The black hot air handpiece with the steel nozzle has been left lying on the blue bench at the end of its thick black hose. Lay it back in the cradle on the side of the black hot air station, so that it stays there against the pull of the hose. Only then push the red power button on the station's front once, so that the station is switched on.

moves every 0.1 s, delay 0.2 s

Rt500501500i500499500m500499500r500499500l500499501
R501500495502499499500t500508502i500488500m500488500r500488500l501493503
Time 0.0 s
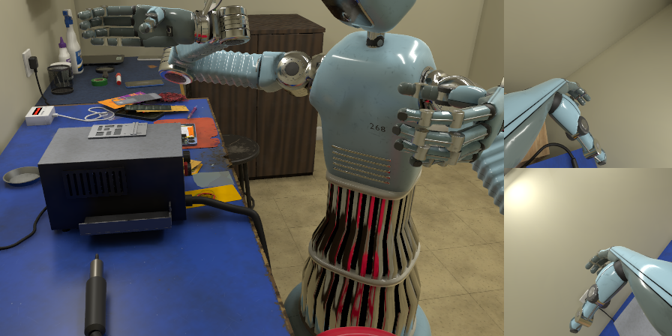C525 R436533475465502406406495535108t516523626i525655627m507655627r489656622l472656603e451570557 L550544393404491527527498596108t516477626i525345627m507345627r489344622l472344603e633617427

R503501488505497497500t500510502i500488500l500491503
R505503478508494495500t500510500i500488500m500488500r500488500l500489501
R506505470512492494500t500511499i500488500m500488500r500488500l500489499
R507507465514491493500t500511499i500488500m500488500r500488500l500489499
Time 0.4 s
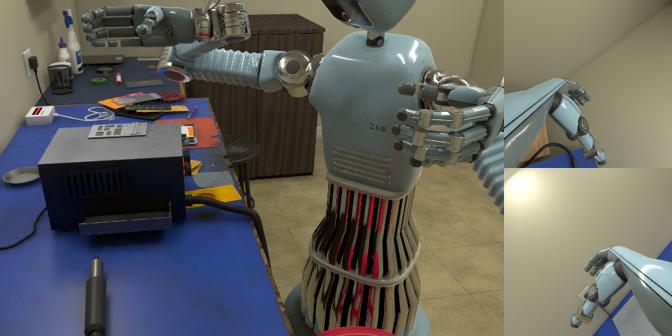C525 R437534473467506406406496533100t516529628i525645627m507645627r489646622l473649607e451568556 L550544392404492527527498596108t516477626i525345627m507345627r489344622l472344603e633617427

R508508463515491493500t500509499i500488500m500488500r500488500l500489500
R508510462515491493500t500507499i500488500m500488500r500488500l500488500
R509513462516491494500t500509500i500489500m500489500r500489500l500490500e499493466
R509516461517492495500t500512500i500495500m500495500r500495500l500495500e501485471
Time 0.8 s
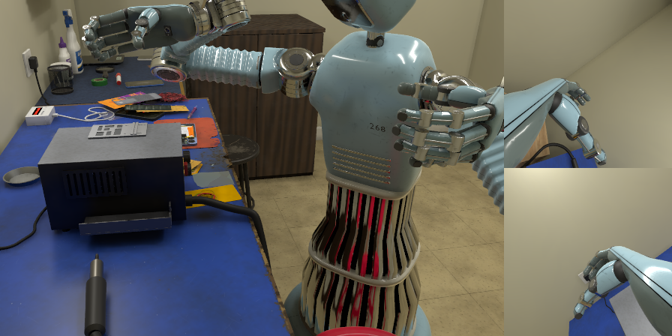C525 R441538456482530406402501519070t516542628i525629627m506629627r489630622l473632606e449565543 L550544392404492527527498596108t516477626i525345627m507345627r489344622l472344603e633617427

R509518461517493495500t500512500i500497500m500497500r500497500l500498500e503479475
R508521462517494495500t500501500i500497500m500498500l500499500e504482474
R507523463517495496500t500506501i500493500m500495500e505484473
R506527462518495497500t500503500i500498500m500499500e507488468
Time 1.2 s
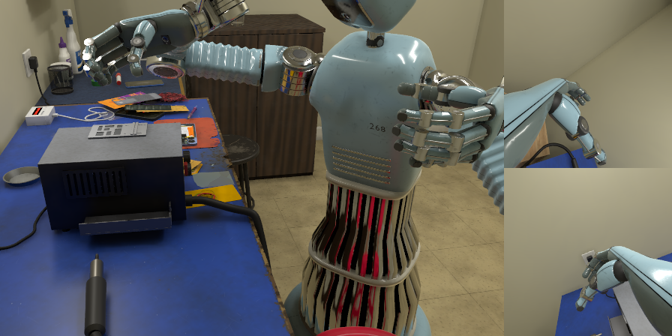C525 R445547440495554416401506510050t516555628i525621627m506621627r489622622l473625606e449559529 L550544392404491527527498596108t516477626i525345627m507345627r489344622l472344603e633617427

R505529463518495498500t500510500i500496500m500498500
R504531464518496499500t500499499i500502500m500501500
R503534464518496499500t500499499i500504500m500502500
R502537464518495500500
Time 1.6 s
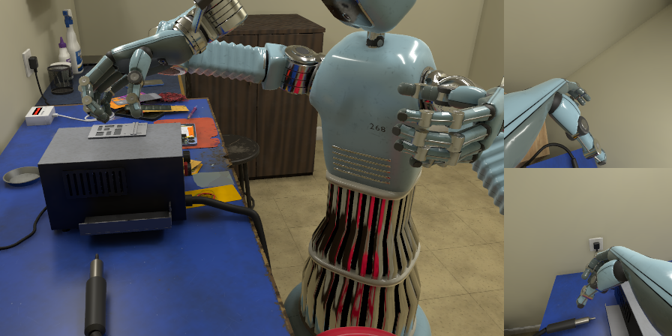C525 R448560425502575433400508505040t516560628i525616627m506618627r489621622l473624606e453554515 L550544392404491527527498596108t516477626i525345627m507345627r489344622l472344603e633617427

R501539466518495501500
R498541467517495501500
R496542468517495502500e517508470
R493544470517494503500t500499500e518508472
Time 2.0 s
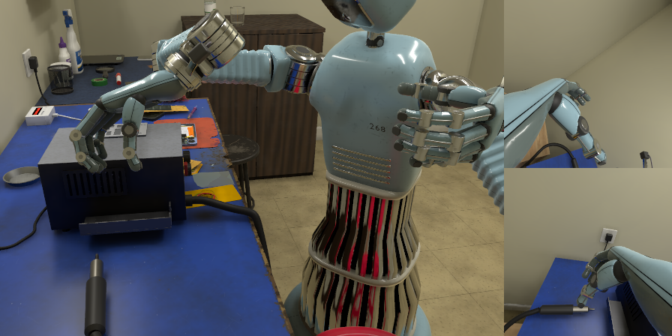C525 R449574412506589454400507501045t516559627i525620627m506620627r489621622l473624606e459557499 L550544392404492527527498596108t516477626i525345627m507345627r489344622l472344603e633617427

R490545471516493503500
R486546473515491502500
R482545475515490502500
R481539480513490502500
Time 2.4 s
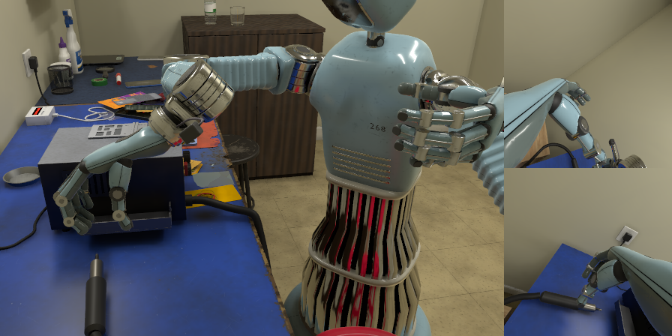C525 R445596398506598482400505492045t516558627i525620627m506620627r489621622l473624606e467561485 L550544392404492527527498596108t516477626i525345627m507345627r489344622l472344603e633617427

R483532485509492502500
R489521491505495501500
R495509496
R499502500500499501500
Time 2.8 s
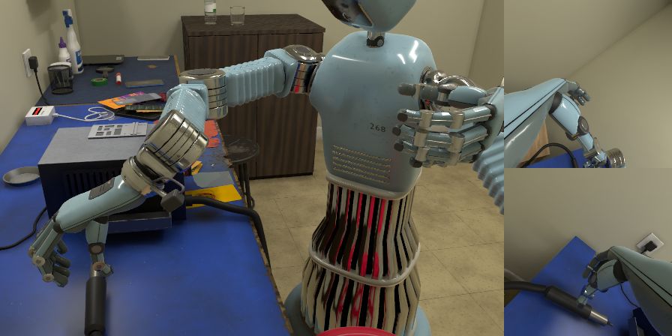C525 R438611391505600501402505480045t516558627i525620627m506620627r489621622l473624606e476567476 L550544392404492527527498596108t516477626i525345627m507345627r489344622l472344603e633617427

R500501501
hold
hold
R505504498504500501500
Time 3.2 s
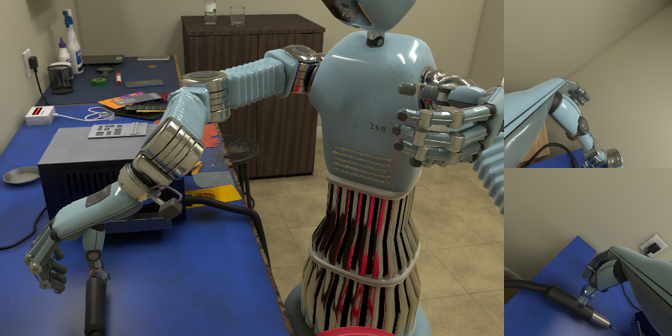C525 R437612391505600502402505479045t516558627i525620627m506620627r489621622l473624606e477568475 L550544392404492527527498596108t516477626i525345627m507345627r489344622l472344603e633617427

R509510496508499502500
R511519496509499503500
R508525499507499503500
R504526501
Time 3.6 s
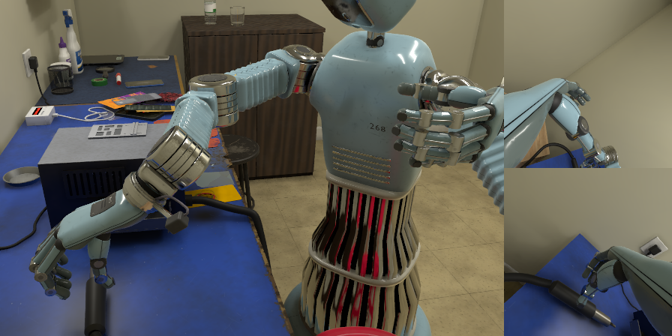C525 R440615390503600509403505478045t516558627i525620627m506620627r489621622l473624606e482568471 L550544392404491527527498596108t516477626i525345627m507345627r489344622l472344603e633617427

R501521501
R500512501500500500500 L500499501
hold
hold
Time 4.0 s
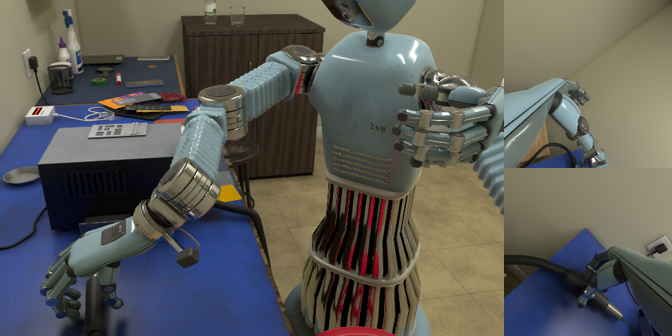C525 R441626390501599514403504478045t516558627i525620627m506620627r489621622l473624606e486574469 L550544392404492527527498596108t516477626i525345627m507345627r489344622l472344603e633617427

Rt500505499i500495500m500495500r500495500l500495500
hold
Rt500505499i500495500m500495500r500495500l500495500
Rt500505499i500495500m500495500r500495500l500495500
Rt500505501i500495500m500495500r500495500l500495500
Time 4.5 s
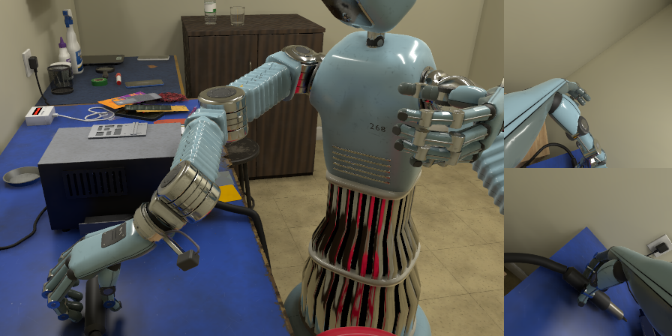C525 R441626390501599514403504478037t516563627i525617627m506617627r489617622l473620606e486574469 L550544392404492527527498596108t516477626i525345627m507345627r489344622l472344603e633617427

Rt500504502i500495500m501500500r500495500l500495500
Rt500504500i500498500m500499500r500499500l500496500
Rt500511497i499494499m500497499r500498500
Rt501519495i499490498m499493499r500497499
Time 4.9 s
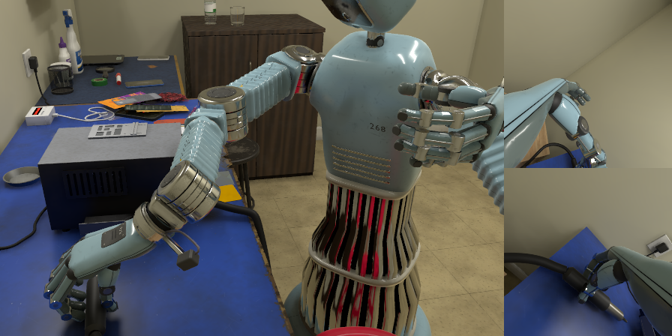C525 R441626390501599514403504478030t516567628i525612628m507614627r489613623l473614606e486574469 L550544392404491527527498596108t516477626i525345627m507345627r489344622l472344603e633617427

Rt501521494i499488497m500493498
Rt502521495i499486497m500491498l500498500
hold
Rl500498500
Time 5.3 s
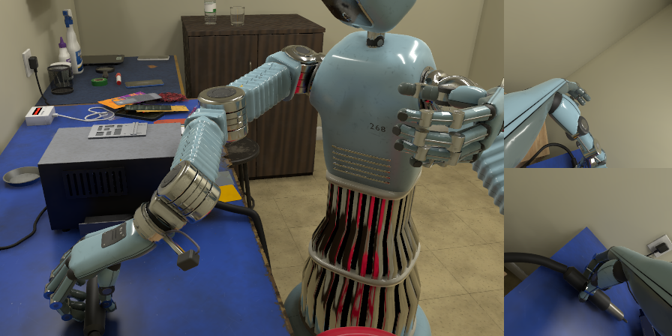C525 R441626390501599514403504478027t516569627i525612627m506614627r489613622l473612606e486574469 L550544392404491527527498596108t516477626i525345627m507345627r489344622l472344603e633617427

Ri498485497
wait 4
R500498500
hold
hold
hold
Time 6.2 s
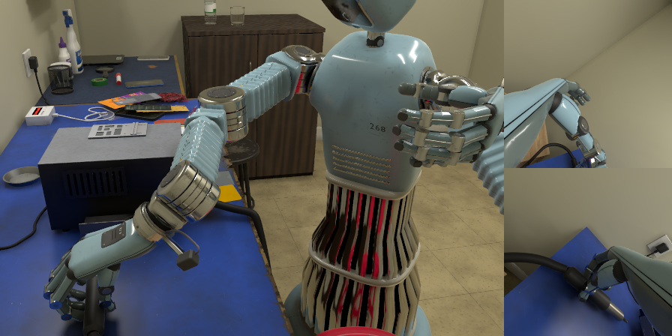C525 R441626390501599514403504478027t516570627i525612627m507614627r489613622l472610606e486574469 L550544392404491527527498596108t516477626i525345627m507345627r489344622l472344603e633617427

R503488501500497500500
R505478502500492500500
R503474506500488499500
R501476509501486497500
R499480511502484496500
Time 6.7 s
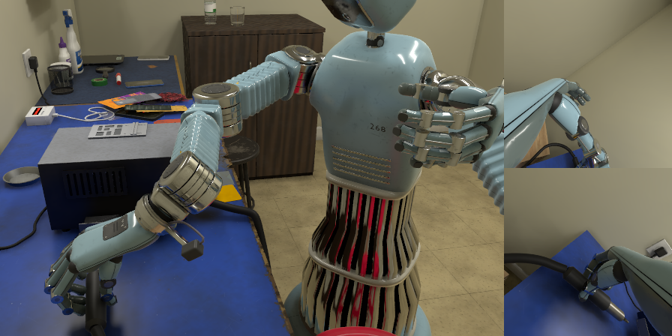C525 R442621390500599514404504472027t516570627i525612628m507614627r489613622l472610606e482572471 L550544392404491527527498596108t516477626i525345627m507345627r489344622l472344603e633617427

R497484512502482496500
R496487513502482496500
R497488514502482495500e478491527
R498488515502482495500e480491527
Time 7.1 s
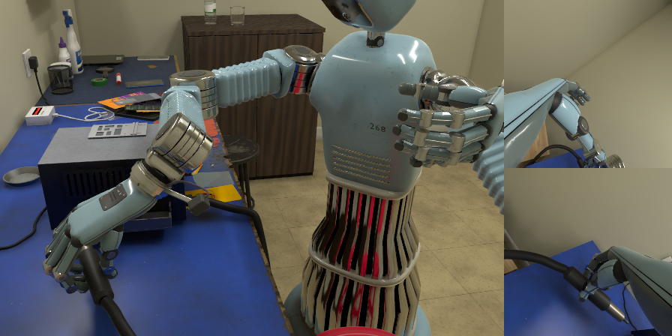C525 R442613395500599517414508450026t517570627i524612628m507614627r489613622l472610606e469569482 L550544392404491527527498596108t516477626i525345627m507345627r489344622l472344603e633617427

R498488515503483496500e484493525
R498491516504483496500e486495524
R499492517505482496500
R500492518505482496500
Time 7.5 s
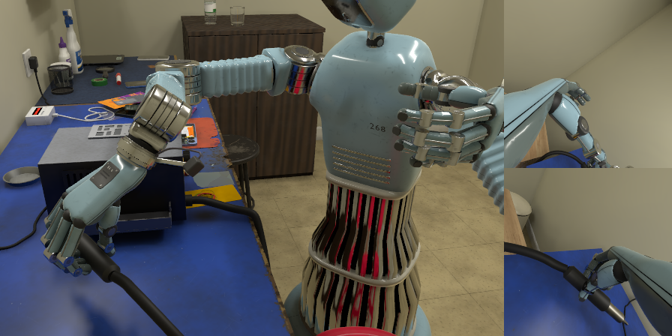C525 R441609401501598520430515430026t517570627i524613628m507613627r489612622l472610606e460566494 L550544392404491527527498596108t516477626i525345627m507345627r489344622l472344603e633617427

R500492518505483496500 L500499501
R500493519506483496500
R501494520506482496500t498519494r500497500
R501495521506482496500
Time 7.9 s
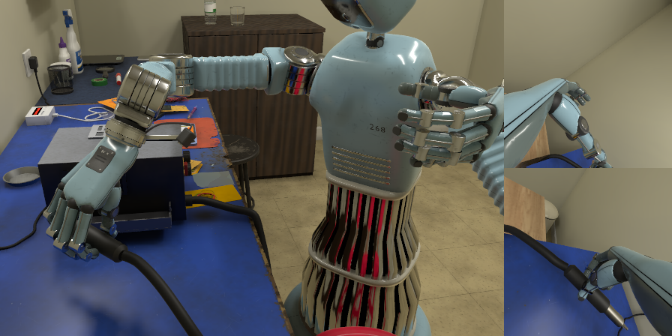C525 R441606408499596527451523416026t519570627i524614628m507613627r489611622l472610606e456564503 L550544392404491527527498596108t516477626i525345627m507345627r489344622l472344603e633617427

R500496523507482497500
R500496524507482497500t495517495i500481496r500497500
R501497524507482497500
R501498525507482497500
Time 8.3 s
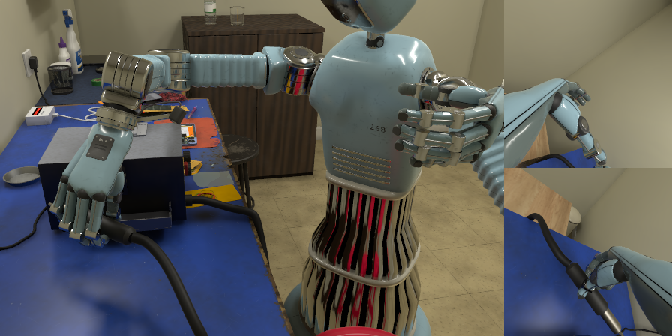C525 R441604417495593535475533409026t521572626i524616628m506613628r489609622l472610606e453563509 L550544392404491527527498596108t516477626i525345627m507345627r489344622l472344603e633617427

R502499525507481497500t494517496m500491498r500497500
R502499524507481497500
R502499523507482497500
R502499519506486498500m500493498r500501500e499495503
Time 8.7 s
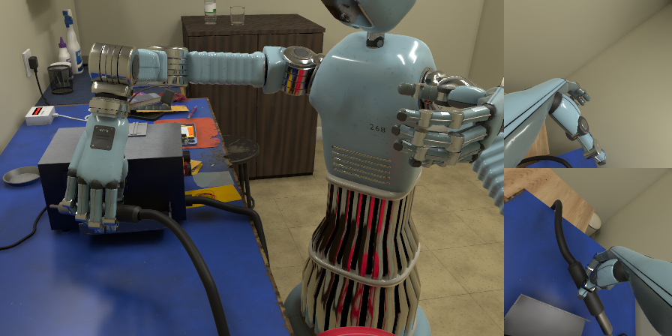C525 R441603426489591541495541409025t521572626i524616628m507613628r489607622l472610606e452562514 L550544392404491527527498596108t516477626i525345627m507345627r489344622l472344603e633617427

R502499514505490498500
R502499507503494499500 L500499501
R501499502501497499500 L501499501
R501499500501498499500r500499500
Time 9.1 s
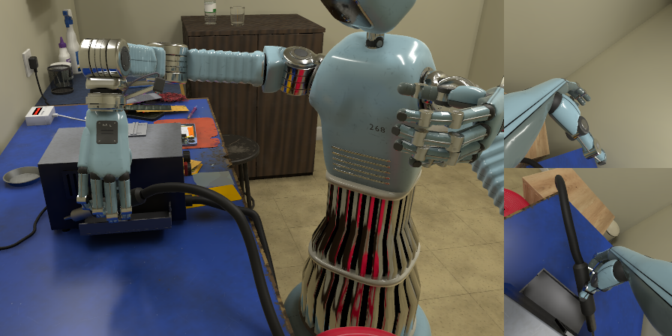C525 R441603435482587546518549415025t516571627i525615627m507612627r489605622l472610606e451561516 L550544392404492527527498596108t516477626i525345627m507345627r489344622l472344603e633617427

hold
R500500501 L499500500
hold
R500500502 L499500502t500495500i500506500m500506500r500506500l500503503
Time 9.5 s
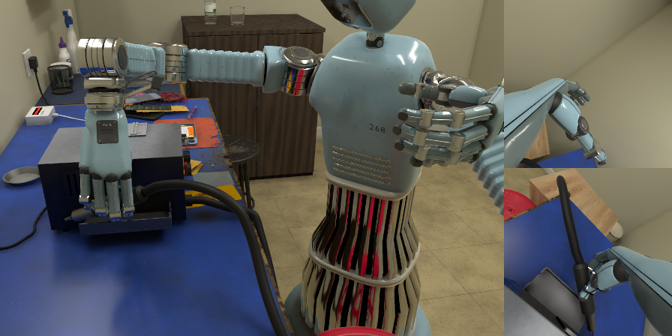C525 R441603435481587547520550416025t515571627i526615627m507612627r489605622l472610606e451561516 L550544392404492527527498596108t516477626i525345627m507345627r489344622l472344603e633617427

R502502504501498501500 L493502505499501496500t500491502i500512500m500512500r500512500l500509503
R503505508502497502500 L485505510497501492500t500489501i500512500m500512500r500512500
R503507510503496502500 L476507515495502487500t500490500i500512500m500512500r500512500l500512500
R502507510503496501500 L469509519494503484500t500488500i500512500m500512500r500512500l500511499
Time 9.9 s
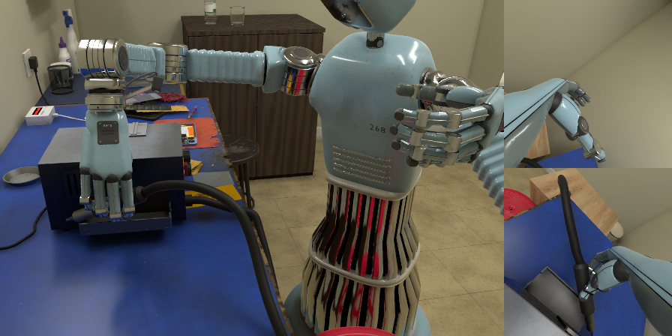C525 R441603436481586547520550416025t515571627i526615627m507612628r489605622l472610606e451561516 L550544393404492527527498596108t516474627i525349627m507348627r489348622l472346605e633616426

R503506509503496501500 L467511521494503483500i500512500m500512500r500512500l500511499
R503507509503496501500 L466512521494502482500i500512500m500512500r500512500l500511499
R503507509503496501500 L466512521493502482500t500495498i500512500m500512500r500512500l500512500
R502507509503497501500t501518495i498482497r500501500 L466513522493503482500t500493500i500505500m500505500r500505500l500505500
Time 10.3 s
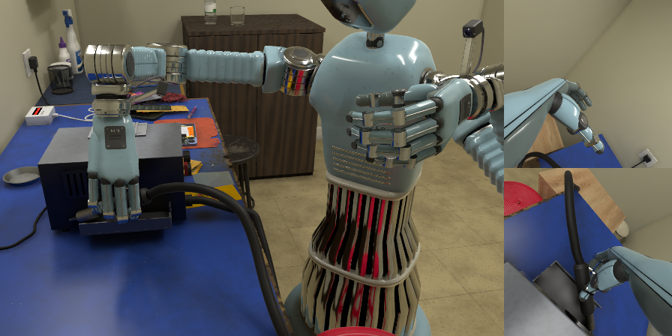C525 R442606440476584549522554419025t515571627i526615627m507612627r489605622l472610606e451562519 L536550401406517530531499595077t516461629i525367627m506367627r489366622l472364606e631606419

R502504506 L465514522494503482500t500488500i500505500m500505500r500505500l500504500
L464515521494503482500t500488500l500502500
L464516521493503481500t500499500i500502500m500502500
L465516522493503481500t500494501i500506500m500504500
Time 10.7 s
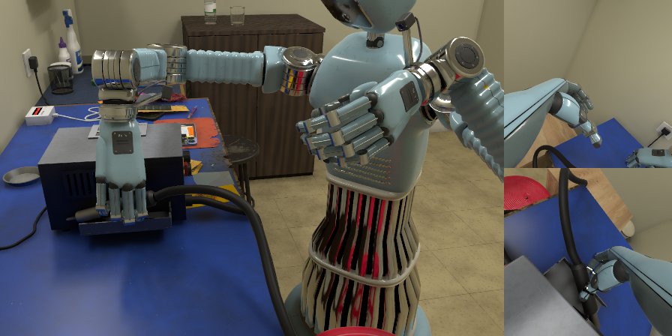C525 R443609443473581551523557421025t515571627i526614627m507612627r489605622l472610606e450563520 L521557409416544530534499594059t516452628i525377627m506377627r489376622l472374606e621591411

L464516523494503482500t500497500i500502500m500501500
L464518522494503482500t500489500i500505500m500503500
Rt502518495m499492499r500499500 L464519522493503482500t500499499i500497500m500499500
L463519523493503483500t500500499e454475509
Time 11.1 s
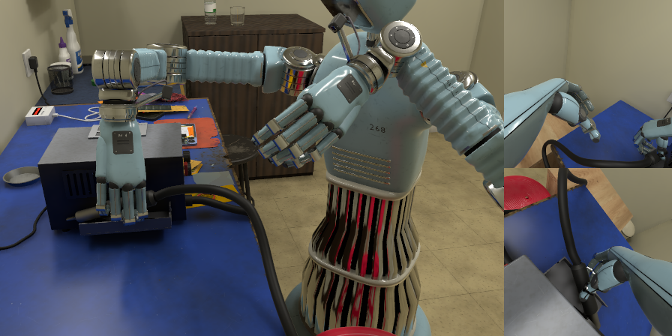C525 R443609443473581551524557421025t515571627i526614627m507612627r489606622l472610606e450563520 L506566418433568529537498593046t516444628i525383627m506381627r489379622l472376606e601579407

L463520523494503483500e457470512
L464521522494503483500e461465514
L464523521494503483500e458471519
L466521521494503484500e459474523
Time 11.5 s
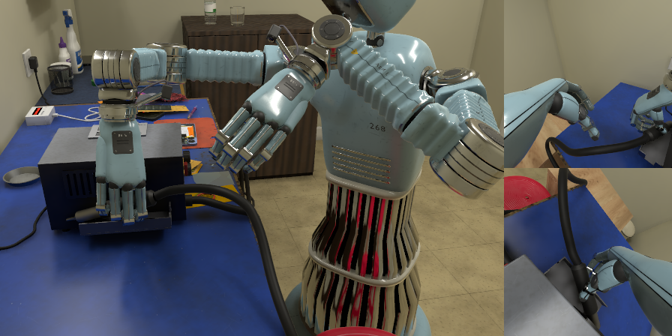C525 R443609443473582551524557421025t515571627i526614627m506612627r489605622l472610606e450562520 L491575427455586523540496592045t516442627i525380627m506380627r489379622l472376606e580568410

L472518518495503487500t500501500e466481522
L479514513497502490500e474490518
R500500501t503518495m500493499r500501500 L489508508499501495500
hold
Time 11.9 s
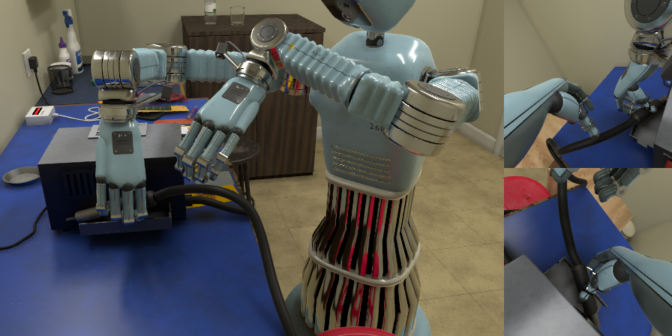C525 R443609443473582551524557421025t515571627i526614627m506612627r489605622l472610606e450562520 L477585435479596517542494590045t516441627i525380627m506380627r489379622l472376606e563556419

L500499501500500501500
hold
L500501501
L501504502500497501500
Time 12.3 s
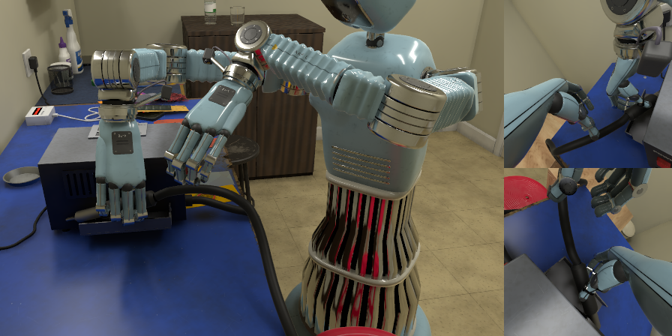C525 R443609443473582551524557422025t516571627i526614627m506612627r489606622l472610606e450562520 L474587437483597516543493590045t516442627i525380627m506380627r489379622l472376606e559556422

L500508503500493503500e496497504
L500510505501491503500e494493506
L500511506501491503500e493492507
L498516505501492503500e493494507
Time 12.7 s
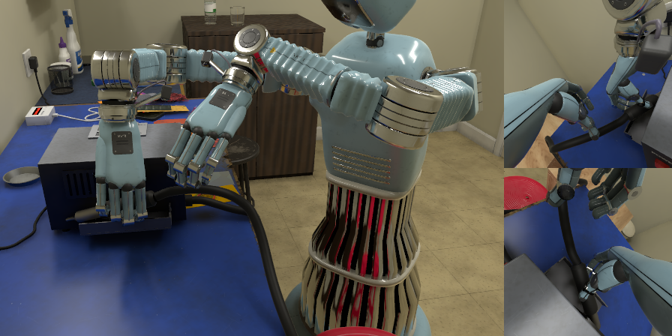C525 R443609443473582551524557421025t516571627i526614627m506612627r489606622l472610606e450562520 L474589438481597515538493592045t516442627i525380627m506380627r489379622l472376606e558556422

L497519505500494502500e491502507
L497519504500496501500e492508505
L496517503
L498509502
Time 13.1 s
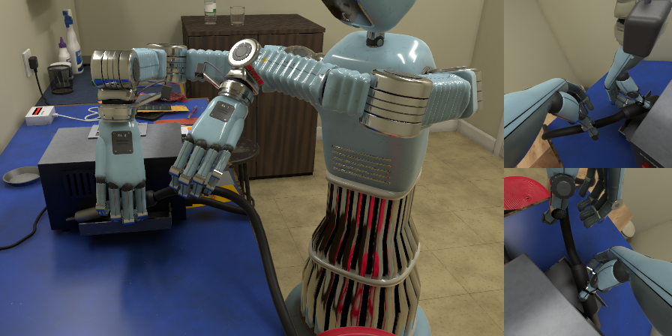C525 R443609443473582551524557421025t516571627i526614627m506612627r489606622l472610606e450562520 L473596440475596513527494596045t516442627i525380627m506380627r489379622l472376606e555554425

hold
hold
Lt500495499i500505500m500505500r500505500l500505500
hold
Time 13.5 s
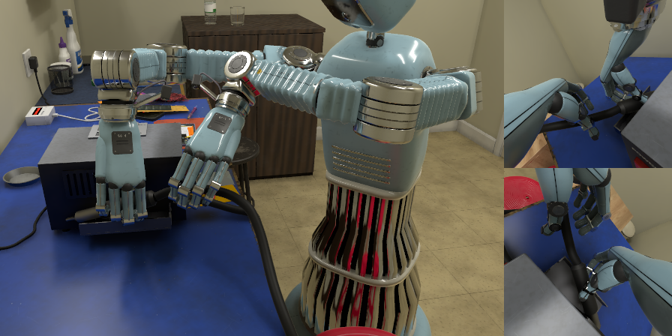C525 R443609443473582551524557421025t516571627i526614627m506612627r489606622l472610606e450562520 L472601440474596513526494596045t516442627i525380627m506380627r489379622l472376606e554557426

Lt500495499i500505500m500505500r500505500l500505500
Lt500495499i500505500m500505500r500505500l500505500
Lt500495501i500505500m500505500r500505500l500505500
Lt500495500i500505500m500505500r500505500l500505500
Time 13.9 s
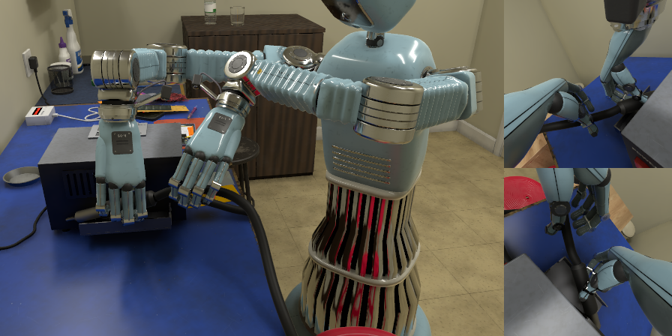C525 R443609443473582551524557421025t516571627i526614627m506612627r489606622l472610606e450562520 L472601440474596513526493596033t516435627i525385627m506385627r489384622l472382606e554557426

Rt503519494r500499500 Lt500495500i500505500m500505500r500505500l500505500
Lt500495499i500505500m500505500r500505500l500505500
Li500505500m500505500r500505500l500505500
Li500505500m500505500r500505500l500505500
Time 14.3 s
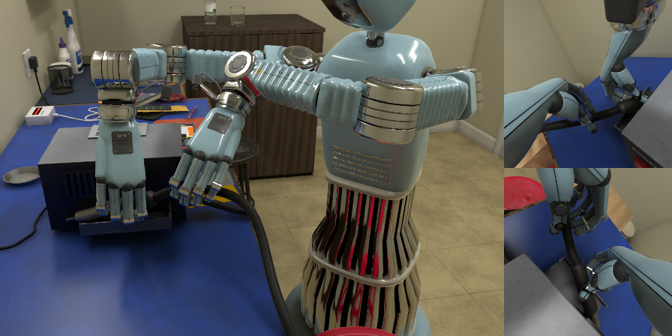C525 R443609443473582551524557421025t516571627i526614627m506612627r489606622l472610606e450562520 L472601440474596513526493596022t516430627i525391627m506391627r489390622l472387606e554557426

Li500505500m500505500r500505500l500505500
Lt500500501i500505500m500505500r500505500l500505500
Lt500503501i499500500m500505500r500505500l500505500
Li500499500m500505500r500505500l500505500
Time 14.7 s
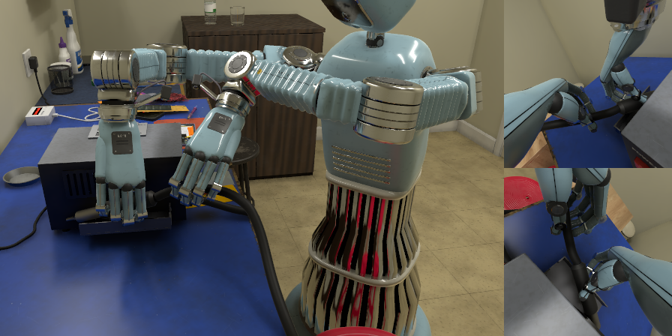C525 R443609443473582551524557421025t516571626i526615627m506612627r489605622l472610606e450562520 L472601440474596513526494596014t516427628i525396627m506398627r489397622l472394606e554557426

Lt500502500m500505500r500505500l500505500
Lm500505500r500505500l500505500
Lm500505500r500505500l500506500
Lm500505500r500505500l500506500
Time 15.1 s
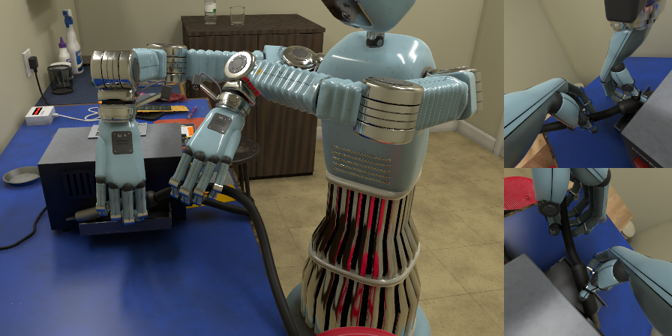C525 R443609443473582551524557421025t516571626i526615627m506612627r489605622l472610606e450562521 L472601440474596513526493596014t516430628i525395627m506404627r489403622l472400606e554557426

Lm500506499r500504500
Lt501485496i499505499m500503498r500499500l501499499
Lt501477493i499510498m499506497r500498500l501498499
Lt502472490i498514497m499509496
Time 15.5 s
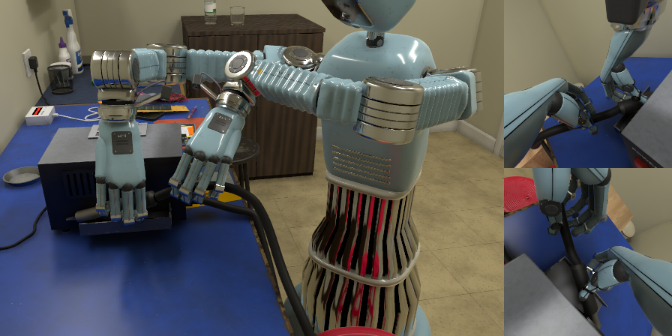C525 R443609443473582551524557421025t516572626i526615627m506612627r489605622l472610606e450562521 L472601440474596513526493596015t516432628i525395627m507405629r489409622l471406607e554557426

Li498513497
Ll500501500
hold
hold
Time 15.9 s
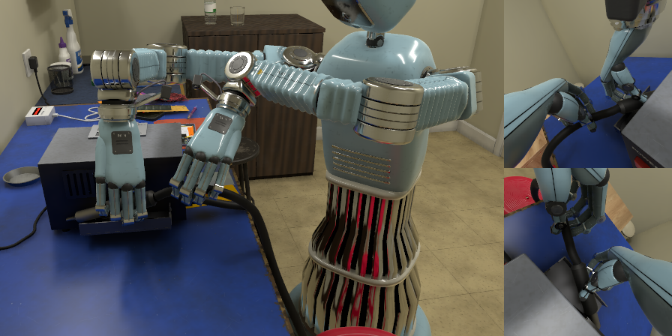C525 R443609443473582551524557421025t516572626i526615627m506612627r489605622l472610606e450562520 L472601440474596513526494596010t516427627i525397627m507403628r489406623l472403606e554557426

hold
hold
Lr500501500l501501500
L501497501l501501500
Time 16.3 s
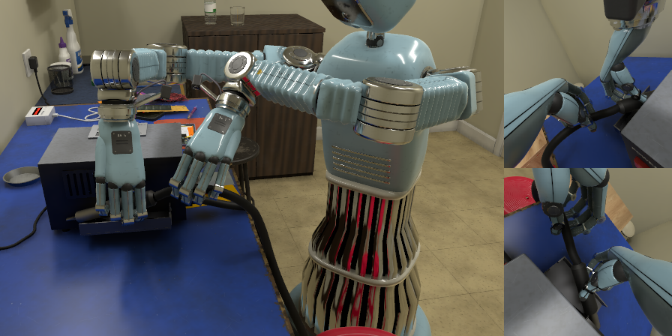C525 R443609443473582551524557421025t516572626i526615627m506612627r489605622l472610606e450562520 L472601440474596513526494596008t515426627i525398626m507405627r489406623l472404606e554557426

hold
hold
hold
hold
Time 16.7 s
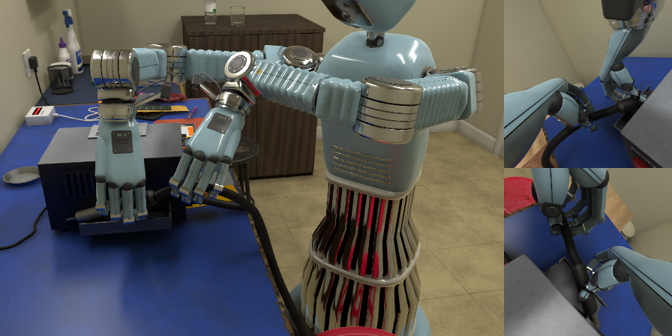C525 R443609443473582551524557421025t516571626i526615627m506612627r489605622l472610606e450562520 L472601441474596513526494596007t515426627i524398625m506406627r489407623l472405606e553557426

Rt504518495i497481496r500501500
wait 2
R500501502 Lm500507498
Lt502484494i499506500m500501499r500495500l500496501
Lt501498498i500497502m500490500r500488500l500488501
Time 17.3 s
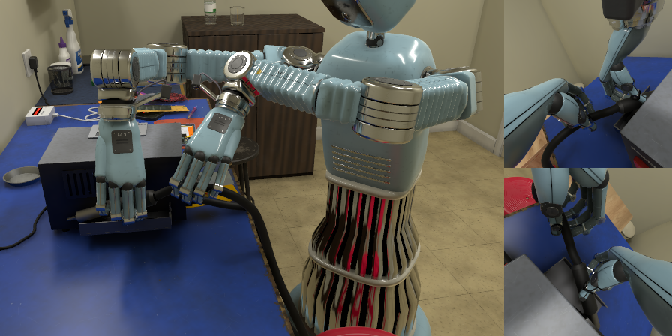C525 R443609443473582551525557421025t517571626i525614627m506612627r489606622l472610606e450562520 L472601441474596513526494596007t515426627i524398625m506406627r489407623l472405606e553557426

Lt501507499i500491502m500483500r500486500l500484501
Li501490503m500484501r500488500
Lt501507498m500490500r500491500l500490499
Lt501502498
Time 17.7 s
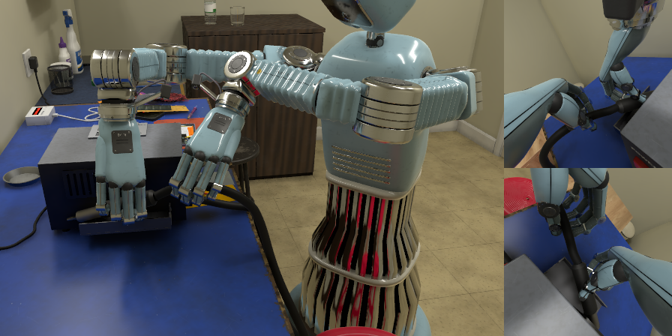C525 R443609443473582550525557421025t517571626i524615627m506612627r489606622l472610606e450562520 L472601441474596513526494596014t516427627i524395626m507397627r489396623l472394607e553557426

Lt500501499
Lt499501501
Lt499501502
hold
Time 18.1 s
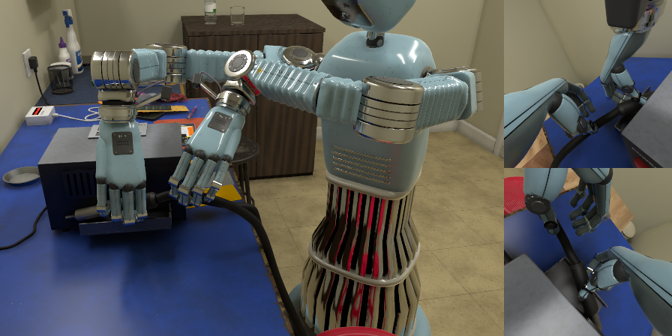C525 R443609443473582551525557422025t518571627i524615627m506612627r489606622l472610606e450563521 L472600440474596513526494596029t517433625i525387628m507387627r489388623l472385606e554556426

Rt501518495m500494500r500499500 Lt501498498
hold
L502499501500497500500e498495503
L504498501500494500500e495492506
